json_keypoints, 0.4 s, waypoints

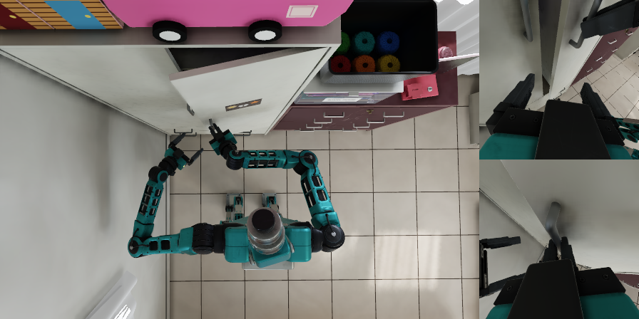R 472 203 1059, 66 43 -62, 55 -84 0, 12. L 415 306 999, 65 -57 -50, -66 -75 0, 94. Camera 303 100 2290, 3 0 -100, -1 -100 0
{"right": {"points": [393.1, 151.1, 1133.5, 463.2, 216.3, 1059.4, 480.6, 189.7, 1059.3]}, "left": {"points": [336.5, 374.6, 1059.5, 377.1, 263.4, 999.4, 451.9, 348.9, 999.2]}}

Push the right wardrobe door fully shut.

{"right": {"points": [439.2, 178.8, 1133.4, 523.9, 221.6, 1059.4, 531.1, 202.5, 1059.3]}, "left": {"points": [336.5, 374.5, 1059.5, 377.0, 263.2, 999.4, 451.9, 348.7, 999.1]}}
